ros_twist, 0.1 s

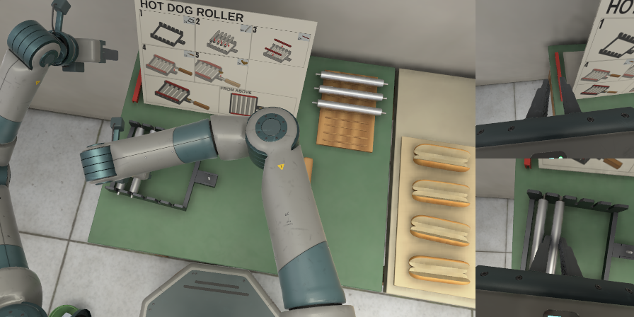R 485 200 882, 31 -4 -95, -13 -99 0, 21. L 706 301 1014, 47 -16 -87, -2 -99 17, 23. Base. Camera 208 -88 1911, 29 4 -96, 13 -99 -1

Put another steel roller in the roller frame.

right_twist: {linear: {x: -0.001, y: 0.001, z: -0.006}, angular: {x: 0.00, y: 0.00, z: 0.00}}
right_gripper: {position: 0.036}
left_twist: {linear: {x: 0.000, y: 0.000, z: 0.000}, angular: {x: 0.00, y: 0.00, z: 0.00}}
left_gripper: {position: 0.023}
cmd_vel: {linear: {x: 0.000, y: 0.000}, angular: {z: 0.00}}
